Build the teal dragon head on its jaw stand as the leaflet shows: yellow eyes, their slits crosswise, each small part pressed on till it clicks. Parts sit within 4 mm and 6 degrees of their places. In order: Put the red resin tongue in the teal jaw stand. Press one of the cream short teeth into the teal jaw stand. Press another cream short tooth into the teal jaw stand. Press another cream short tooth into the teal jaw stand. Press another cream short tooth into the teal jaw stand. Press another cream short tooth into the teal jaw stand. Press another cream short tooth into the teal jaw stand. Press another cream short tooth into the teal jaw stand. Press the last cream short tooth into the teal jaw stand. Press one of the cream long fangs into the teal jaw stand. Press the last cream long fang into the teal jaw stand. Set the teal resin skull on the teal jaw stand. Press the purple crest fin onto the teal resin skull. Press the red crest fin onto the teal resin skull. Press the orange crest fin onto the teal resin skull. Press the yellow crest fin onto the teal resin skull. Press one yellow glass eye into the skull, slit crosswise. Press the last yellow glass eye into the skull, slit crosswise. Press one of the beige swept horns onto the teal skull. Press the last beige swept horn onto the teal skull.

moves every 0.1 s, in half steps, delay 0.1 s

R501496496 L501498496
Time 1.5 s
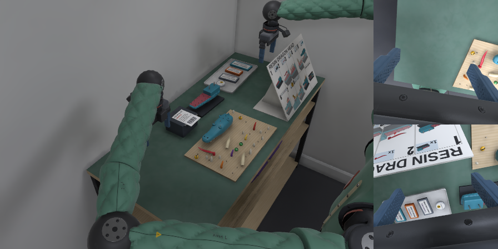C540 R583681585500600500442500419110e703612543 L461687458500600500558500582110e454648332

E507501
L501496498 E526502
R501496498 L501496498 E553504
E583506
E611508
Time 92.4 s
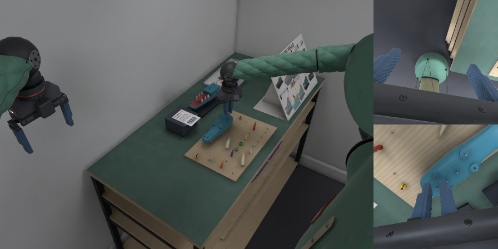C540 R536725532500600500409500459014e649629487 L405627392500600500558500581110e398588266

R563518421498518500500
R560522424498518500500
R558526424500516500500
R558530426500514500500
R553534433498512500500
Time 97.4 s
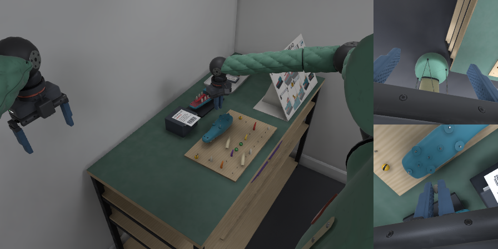C540 R520723546500600499416500446009e628635492 L405627392500600500558500581110e398588266

R437500567502486498500
R437504565504486501500
R447510554502490500500
R466514537502494500500
R480512521502496500500
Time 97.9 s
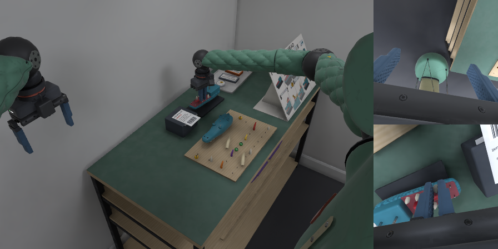C540 R504725564500600499423500436009e605641493 L405627392500600500558500581110e398588266

R495506505
R502498498
R503496496502500500500
hold
hold
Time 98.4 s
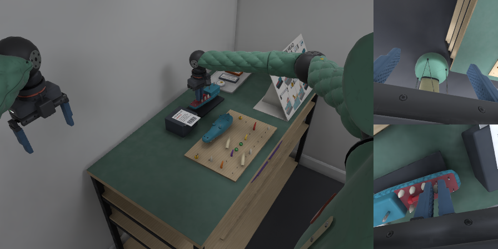C540 R502726566500600500424500435009e604642493 L405627392500600500558500581110e398587266

R498508500e464508498
R500516500498500498500
R500512498
R501506496
R501502496
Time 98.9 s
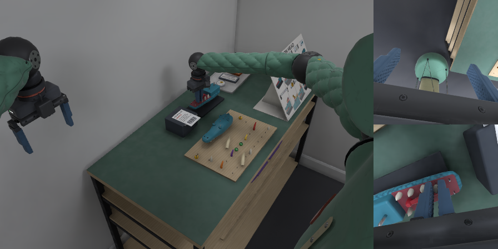C540 R502730566501600499424501435009e601643493 L405627392500600500558500581110e398588266

R501502496
R501504496
R501504496
hold
hold
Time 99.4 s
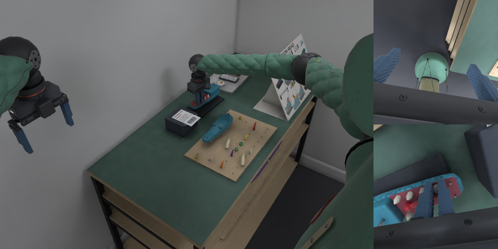C540 R502732566502600499424501435009e601644493 L405627392500600500558500581110e398588266

hold
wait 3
R501492496
hold
hold
hold
